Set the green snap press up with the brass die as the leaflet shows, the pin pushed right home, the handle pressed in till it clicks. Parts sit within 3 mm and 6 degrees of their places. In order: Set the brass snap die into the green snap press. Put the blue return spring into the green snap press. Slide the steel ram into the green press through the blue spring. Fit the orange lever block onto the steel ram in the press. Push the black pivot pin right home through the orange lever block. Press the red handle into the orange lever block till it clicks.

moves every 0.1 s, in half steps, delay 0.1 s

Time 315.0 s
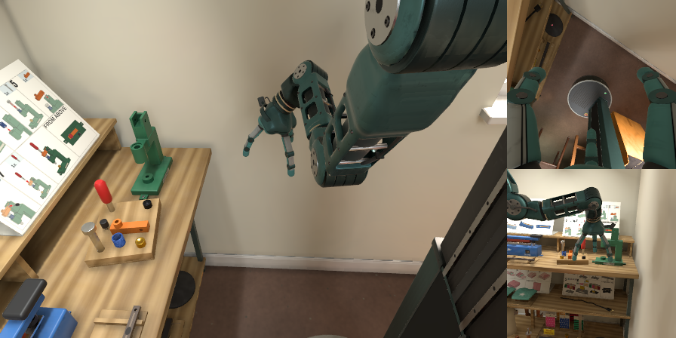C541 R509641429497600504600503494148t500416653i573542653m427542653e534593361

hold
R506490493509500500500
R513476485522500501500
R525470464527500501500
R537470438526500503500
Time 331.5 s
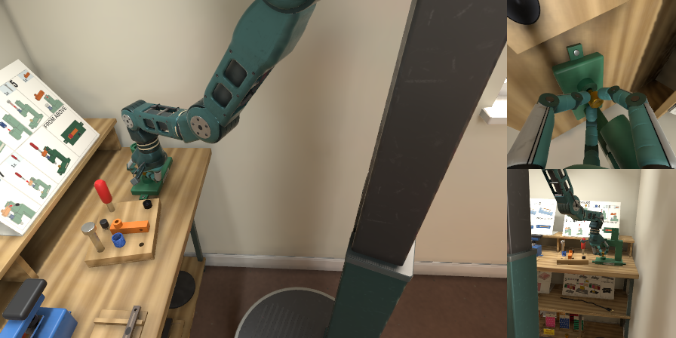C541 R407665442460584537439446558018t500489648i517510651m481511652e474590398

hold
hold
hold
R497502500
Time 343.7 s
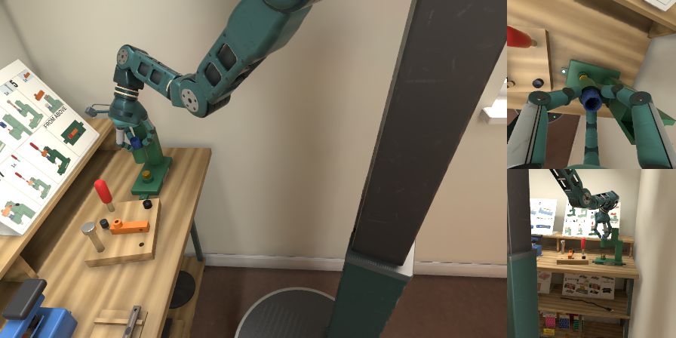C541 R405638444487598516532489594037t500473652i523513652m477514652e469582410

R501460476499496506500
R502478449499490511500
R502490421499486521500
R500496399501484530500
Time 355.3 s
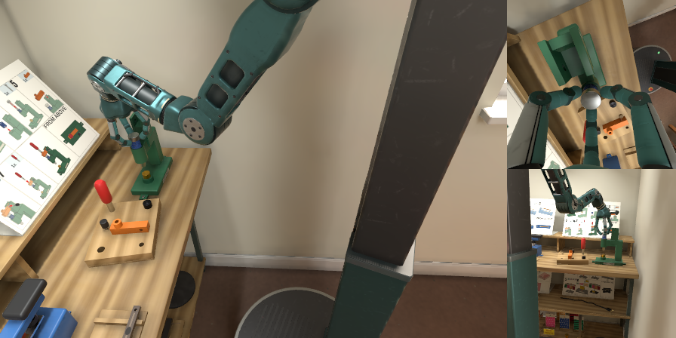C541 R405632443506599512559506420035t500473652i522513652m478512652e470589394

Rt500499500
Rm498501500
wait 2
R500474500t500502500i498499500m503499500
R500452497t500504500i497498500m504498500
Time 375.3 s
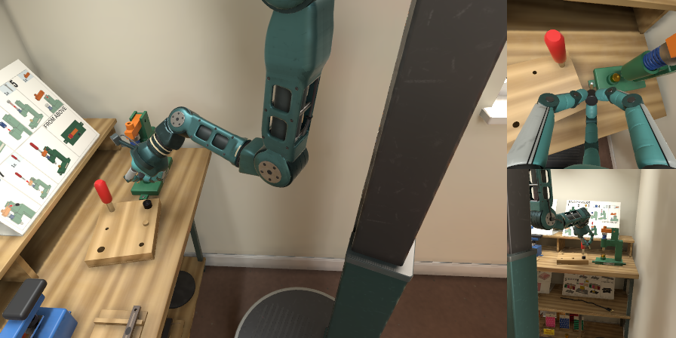C541 R415648419448578534560505580014t500484652i514508652m488507652e510604376

R537478558544460518500
R533478559542458517500
R531476560541458518500
R528474562538458521500
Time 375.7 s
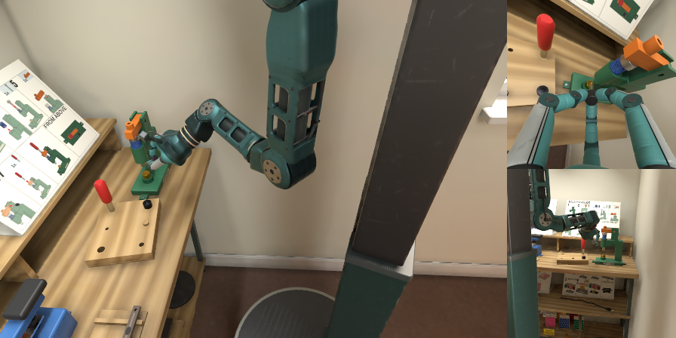C541 R423642431427558536533484593014t500484652i514508652m488507652e512604376

R525474562538458523500
R518474563537458526500
R513472562539460528500
R507470562540466529500
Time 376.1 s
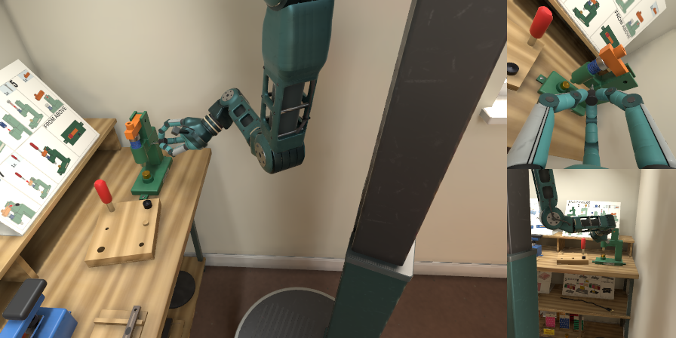C541 R428636444409535523508461592014t500484652i514508652m488507652e508603387

R499472555541472531500
R493480542539480528500
R492488525532490523500
R493494511520496515500
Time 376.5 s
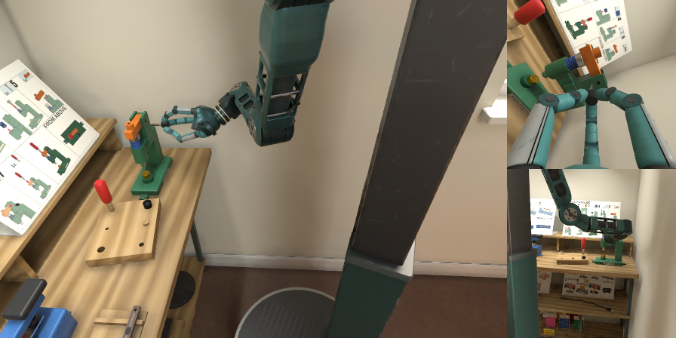C541 R429630456401508508501437577014t500484652i514508652m488507652e505598403

R495496504511498507500
hold
hold
hold
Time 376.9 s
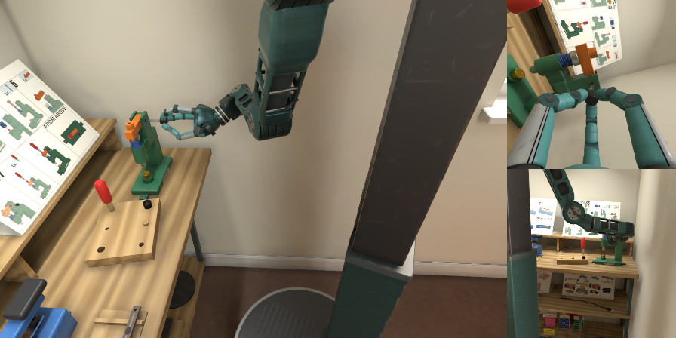C541 R428628457400500506504429570014t500484652i514508652m488507652e504597406

hold
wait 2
R498500501
hold
R500500500t500513493i483489490
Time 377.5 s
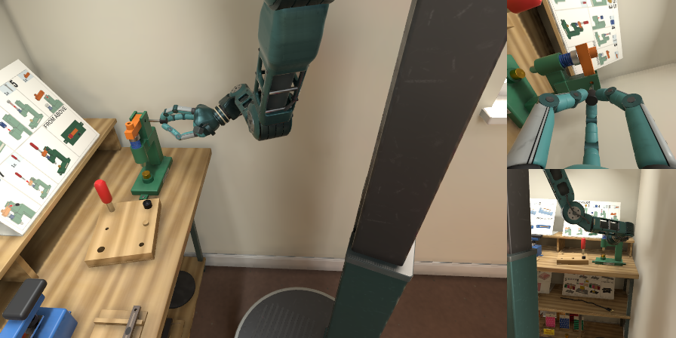C541 R427629458400500506504429571014t500484652i514508652m488507652e504597406

hold
hold
R497500500
R493502501500498500500i483489489
R490500500i483489489
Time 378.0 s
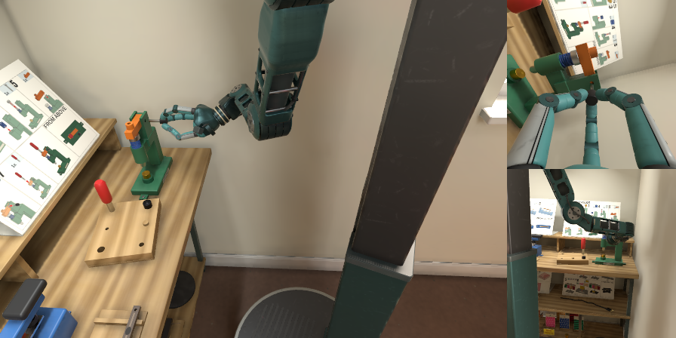C541 R427629458400501506504429571014t500484651i514508652m488507652e504597406

R487500500i483489489
R484500500i483489490
R482500500i483489490
R477500501i483489490
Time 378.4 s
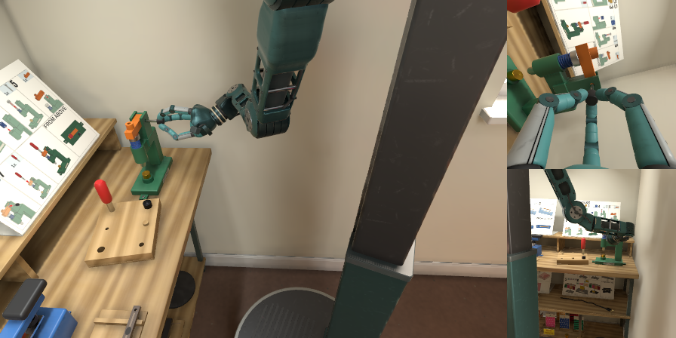C541 R424629458400500505503429571014t500484651i514508652m488507652e503597407

R471500503i483489490
R468500503i483489489
R470500501i483489489
R477500501i483489490
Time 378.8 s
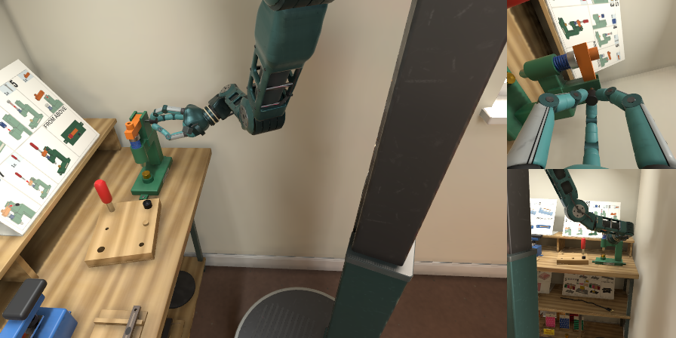C541 R419629458400500505504429571014t500484651i514508652m488507652e500595409

R484500500i483489490
Ri483489490
R497498500i483489490
Ri483489490
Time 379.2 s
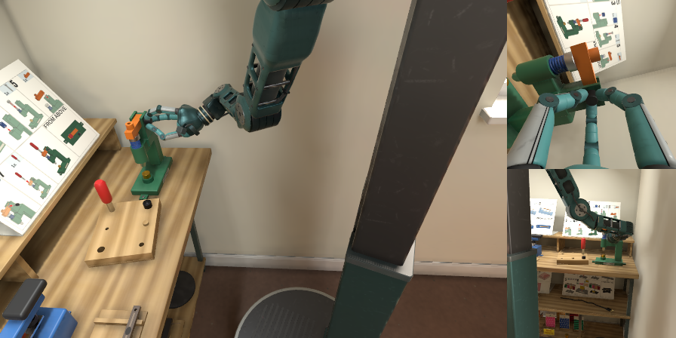C541 R415629458400500505503429571014t500485651i514508652m488507652e498594410

Ri483489490
Rt500510496i487491493m513493493
Rt500503499i496497498m505497498
Rt500499500i501500500m499500500
R497500500t500499500
Rt500498500i501501500m499501500
Rt500498500i502501500m498501500
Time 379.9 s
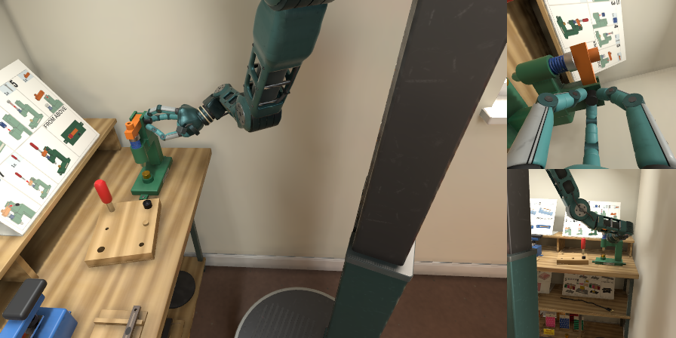C541 R415629458400501505503429571017t500483652i515509652m486508652e498594410

Rt500497500i503502500m497501500
Rt500498499m498501499
Rt500499500m497502500
Rt500499500
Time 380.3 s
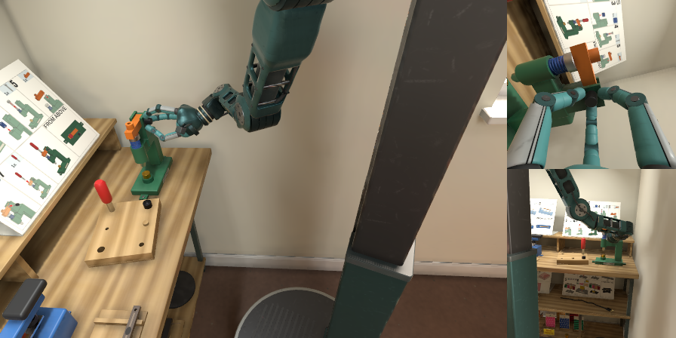C541 R415629458400501505503429571023t500480651i518510652m484509652e498594411

Rm497501501
Rt500499500
Ri501500500
hold
Rt500499501
R504500499t500496501i503502501m497502500
R522500498t500494501i505503501m494503500
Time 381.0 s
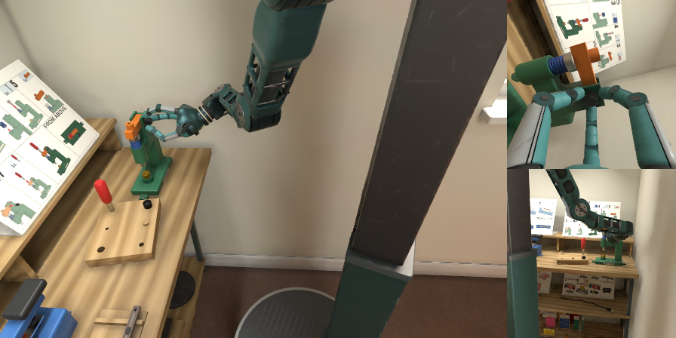C541 R415629458400501505503429571027t500478652i519511652m481511653e498594411

R539500497499500498500i505503500
R537498485485502491500t500497500
R527498473472504482500
R516500450461510472500
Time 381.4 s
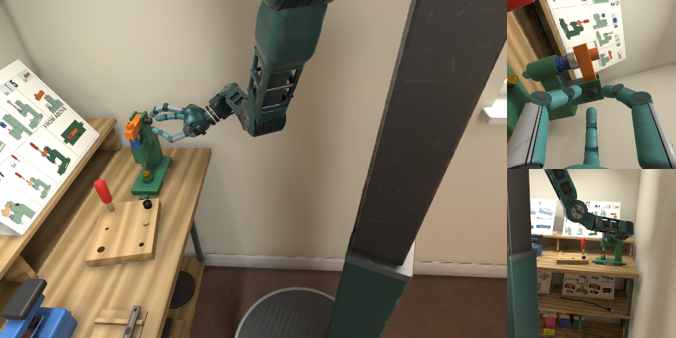C541 R421629457400504506502432574038t500473653i524514652m476514653e501596407

R509504433455516467500
R499506426454522466500
R491504430456528466500
R483506436455532467500
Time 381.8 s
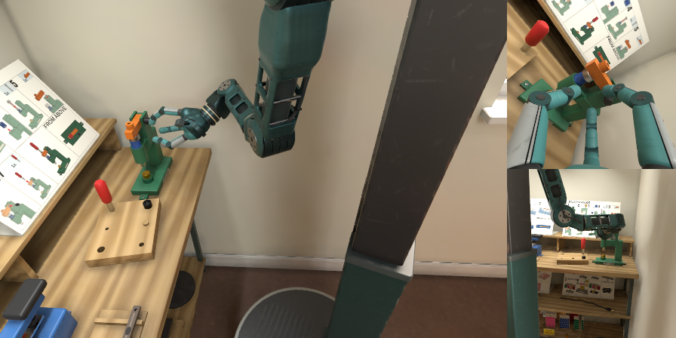C541 R423630444405529512499459591040t500472653i524514652m476514653e505602393

R479508443455534470500
R471508446454534473500
R468508449453534474500
R463506452451536478500
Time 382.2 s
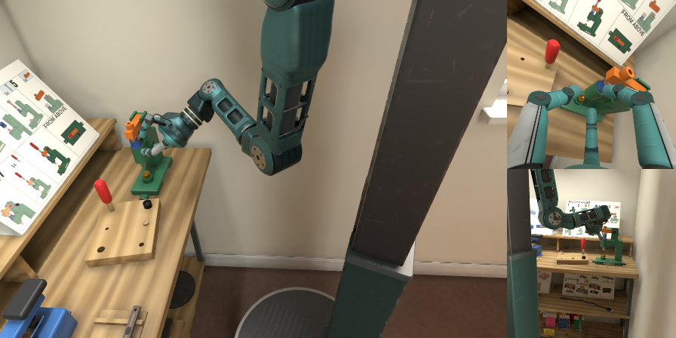C541 R419632431420556520517490598040t500472653i524514652m476514653e507603384

R459508456451536478500
R454508457451534481500
R451508460451536481500
R445510462451536481500
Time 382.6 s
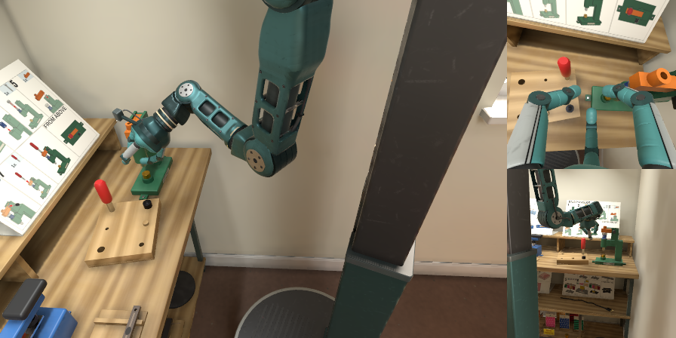C541 R410634421435575515543519588040t500472653i524514652m476514653e503603383

R439510464451536481500
R434510467454538479500
R429510468457538476500
R440510477464536478500
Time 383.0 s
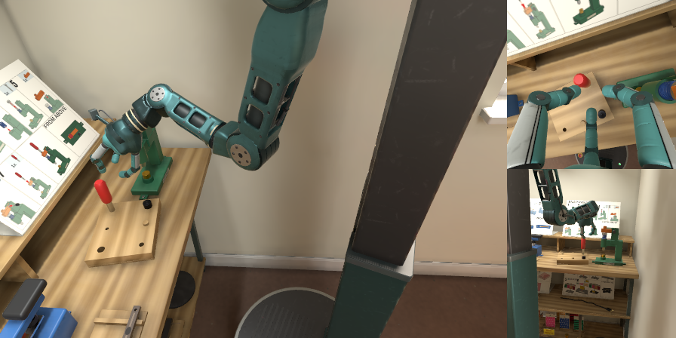C541 R397637413451587502569538561040t500472653i524514652m476514653e493601387

R459510488475530482500
R479506494487518487500
R492502496495508494500
hold
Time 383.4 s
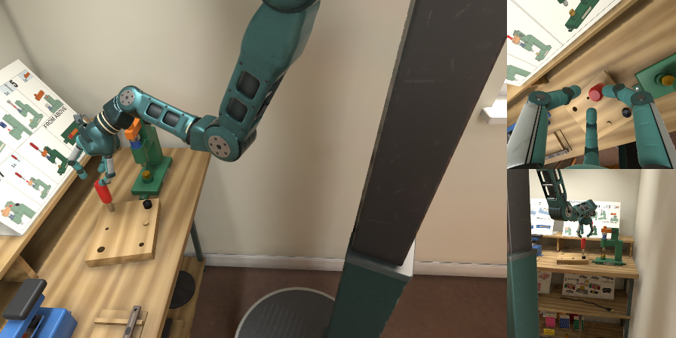C541 R388639409463593493585537537040t500472653i524514652m476514653e483597389

hold
hold
hold
R501516502
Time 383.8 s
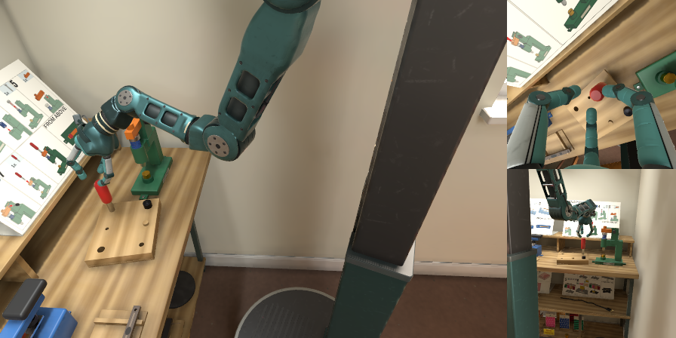C541 R388639409464593493586537535040t500472653i524514652m476514653e482597389

R501534502
R503544500
R500542500
R500534500
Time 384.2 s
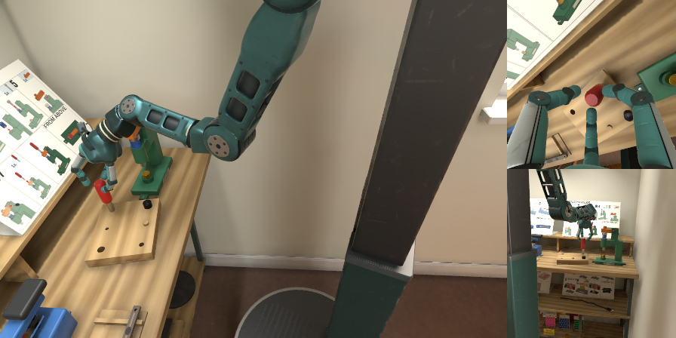C541 R388647409464593493586537535040t500472653i524514652m476514653e483597389

R500524500
R500514500
hold
hold
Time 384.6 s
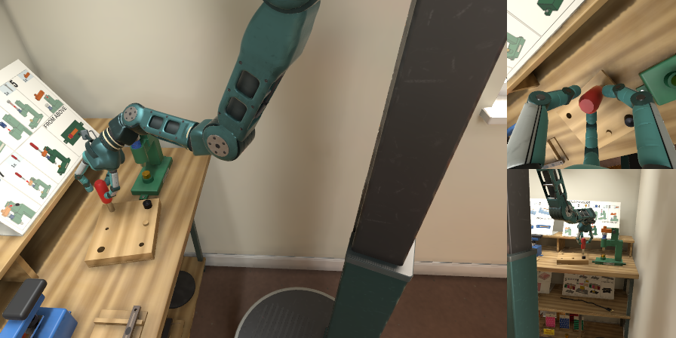C541 R388651409463593493586537535040t500472653i524514652m476514653e482597390

Rt500503500i498499500m503498500
Rt500506500i496498500m505497500
hold
Rt500506500i496498500m505497500
Rt500506500i496498500m505497500
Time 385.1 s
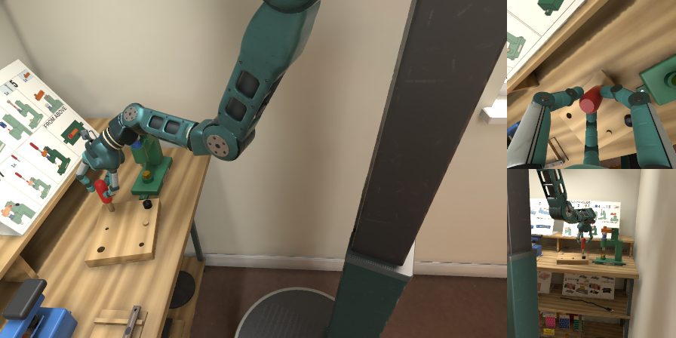C541 R388651409463593493586537536031t500477653i521512652m480512653e482597390

Rt500501499i496498500m501500499
Rt500513493i485491492m516491491
Rt500525486i470483480m531482479
Rt500527485i468482477m533481476
Rt500523488i472484481m530483480
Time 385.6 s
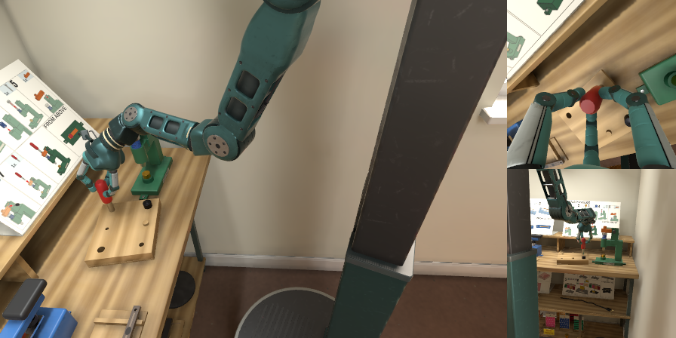C541 R388651409464593493586536536025t500480652i519511652m481511652e482597390

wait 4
R498498501
hold
hold
hold
R500470500500502503500
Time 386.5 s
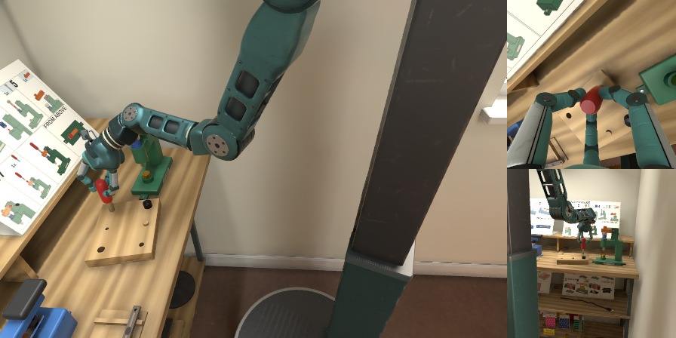C541 R388651409464593493586536536024t500481652i519511652m482511652e482597390

R501440502501504502500
R508420509504510502500t500524486i469483478m532482478
R517412517507514505500t500523487i470484479m531483479
R522406523511518507500i469483478m532482478
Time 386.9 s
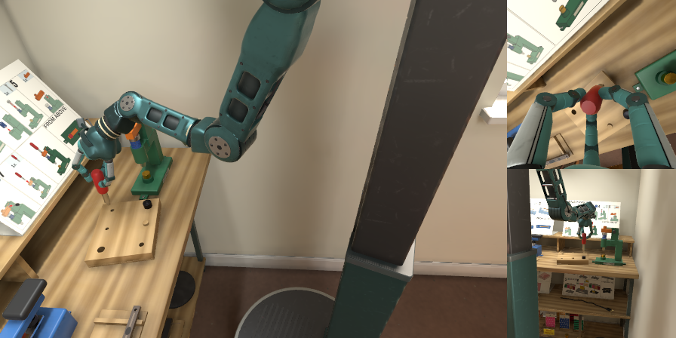C541 R388640410463593496587537533024t500481652i519511652m482511652e484598389

R524406529512522508500t500526485i466481475m535480474
R525410536509524508500t500529482i463480470m538479470
R524414542505524503500t500530481i462479468m539478468
R525418546497522497500i461479468
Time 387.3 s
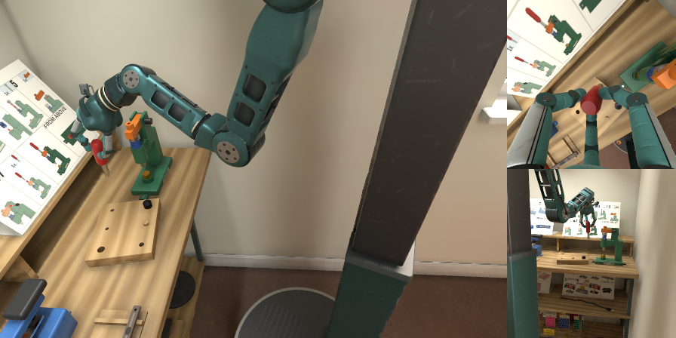C541 R393620417457590509589540522024t500482651i519511652m482510652e488599387

R525420552491520492500i461479468
R526422559487518487500
R525428565486518486500i461479468
R526436569490516490500i461479468m539478468
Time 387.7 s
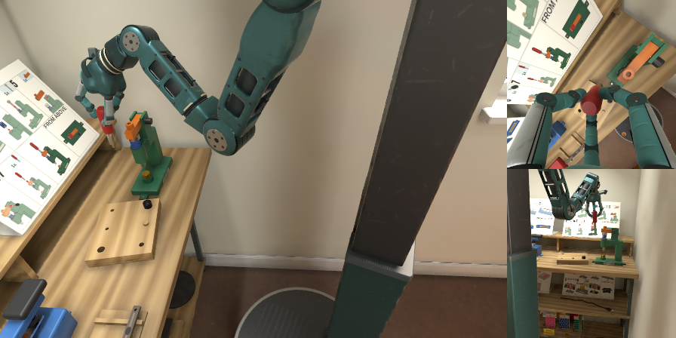C541 R399602428463593510593536506023t500482651i519511652m482510652e481595395

R525450565494512492500i461479468m539478468
R519474549i461479468m539478468
R511494530i461479468m539479468
R504502515i461479468m539479468
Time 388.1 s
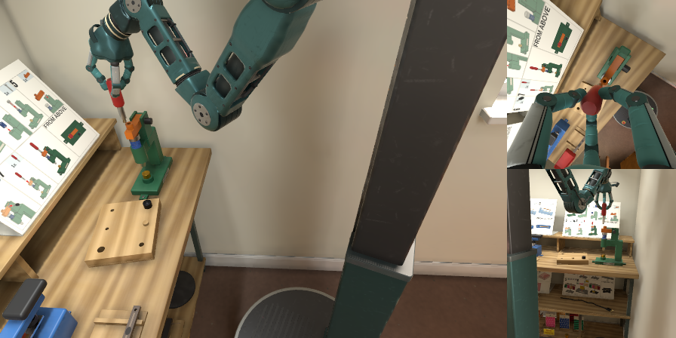C541 R404592442470595507595531495023t500482651i519511652m482510652e475588406

Rt500529482i461480468m539479468
R500500500i461480468m540479468
Ri461480468m540479468
Ri461480468m540479468
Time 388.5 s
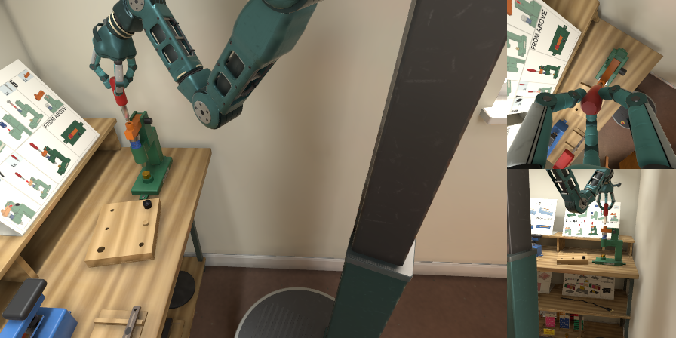C541 R405593443470595508595531495023t500482651i519511652m482510652e476588407

Ri461480467m540479467
Ri461480467m540479467
Ri461480467m540479467
Ri461480467m540479467
R502500499i461480467m540479467
Ri461480467m540479467
Ri461480467m540479467
Ri460480467m540479467
Ri460480467m540479467
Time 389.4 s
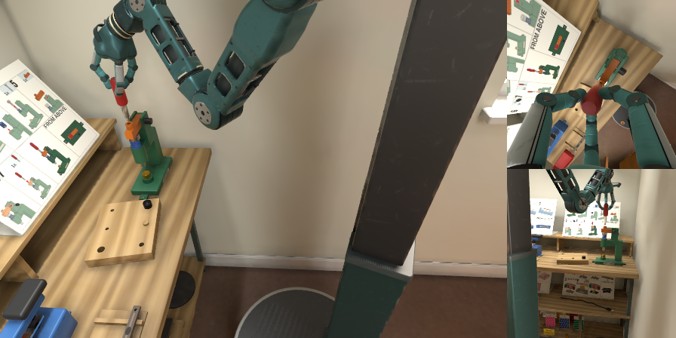C541 R405593443470595508595531495023t500482651i518511651m482510652e476588406

R497502500i460480467m540479467
R496506498500500497500i460480467m540479467
R496508498499500496500i460481467m540480467
R497508500500500497500i460481467m540480467
R500512500i460481467m540480467
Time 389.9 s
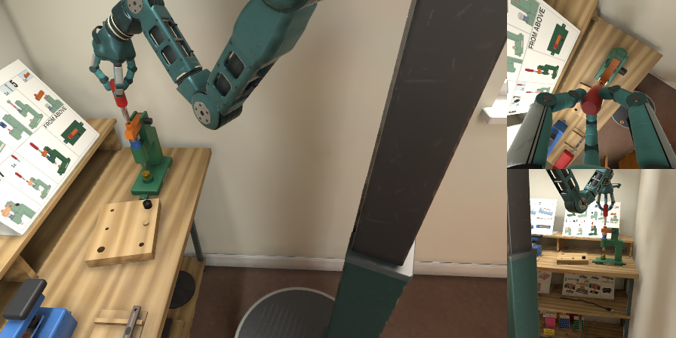C541 R404594443471596508596529495023t500482651i518511651m482510652e475588406

R502514499i460481467m540480467
R502514499i460481467m540480467
R502512499i460481467m540480467
R502514499t500529483i460481467m540480467
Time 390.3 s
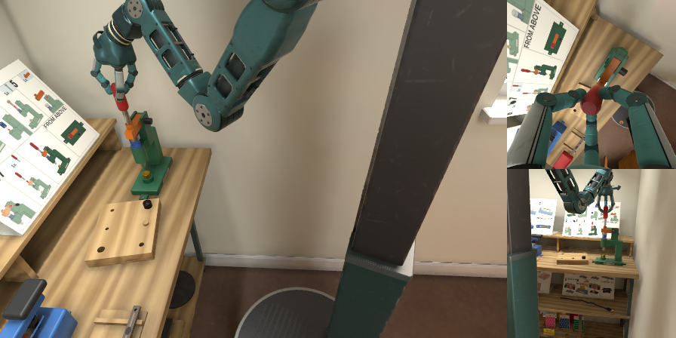C541 R404597443472596508596529495023t500482651i518511651m482510652e476589405

R502518499i460481467m540480467
R502520499i460481467m540480467
R502520499i460481468m540480468
Ri460481468m540480468
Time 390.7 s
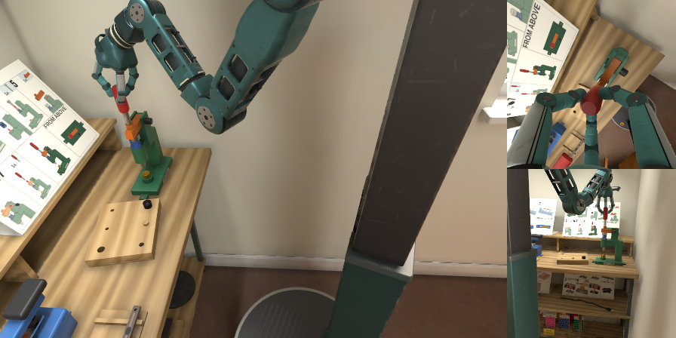C541 R405598443471595509595530496023t500482651i518511651m482510651e477590404

Rt500528483i460481468m540480468
Ri460481468m540480468
R500522500i460481467m540480467
R502530499i460481467m540480467
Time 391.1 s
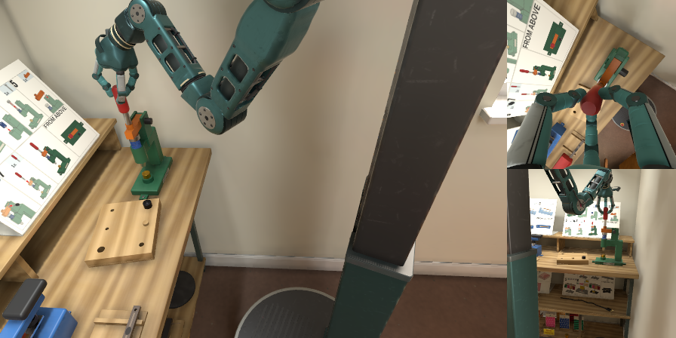C541 R405599443470595509595530495023t500482651i518511651m482510651e478590404

R502536499t500531481i463479470m538478469
R502542499
R500546500
hold
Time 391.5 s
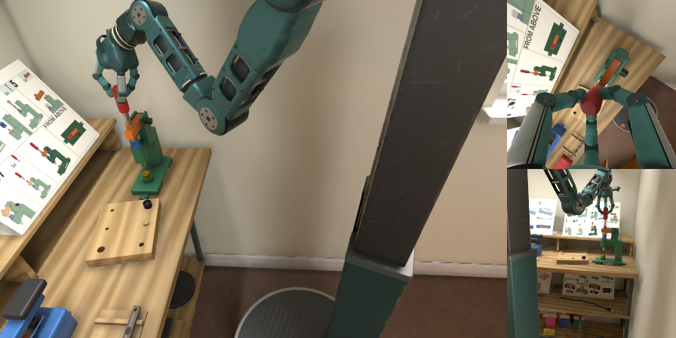C541 R405599443469595509595531496023t500482651i518511651m482510651e478590404

hold
R500550500
R500554500
R500556500
hold
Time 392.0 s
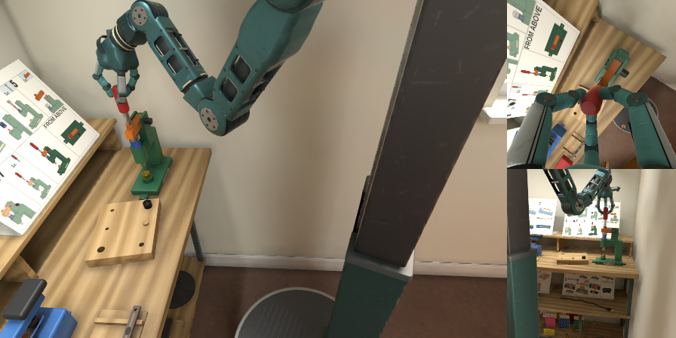C541 R405599443468594510595532496023t500482651i519511651m482510650e478590404

hold
R500534500
R500516500
R497504500
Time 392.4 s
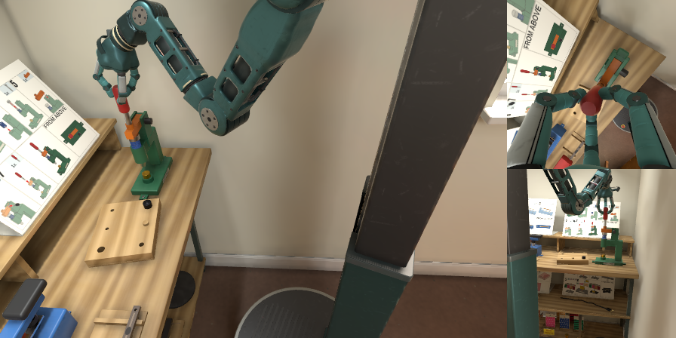C541 R405599443469595509595531496023t500482651i519511651m482510650e478590404

R499494498
R502488499
R503486497
R502486499
